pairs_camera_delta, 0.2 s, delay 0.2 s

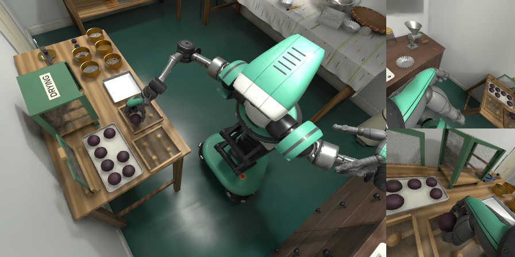R -282 -51 975, -13 74 65, -98 -20 3, 32, tips 15 14 124, 15 78 125, 6 44 64, -10 42 58, -22 41 52. L 392 52 538, -78 7 62, 15 -95 29, 96, tips 15 12 123, 21 -106 124, 4 -106 125, -13 -107 122, -28 -104 102. Base. Camera 891, 8 -50 -86

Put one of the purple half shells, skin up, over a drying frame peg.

R: position x=-2 y=+15 z=+29 rotation rx=+0.0 ry=+0.1 rz=+0.0 grip=-16 thumb thumb_x=+0 thumb_y=+7 thumb_z=-1 index index_x=+1 index_y=-7 index_z=-1 middle middle_x=+0 middle_y=+0 middle_z=+0 ring ring_x=+0 ring_y=+0 ring_z=+0 little little_x=+1 little_y=-1 little_z=+1 | L: position x=+0 y=+0 z=+0 | base forward=+0 left=+0 turn_left=+0.0
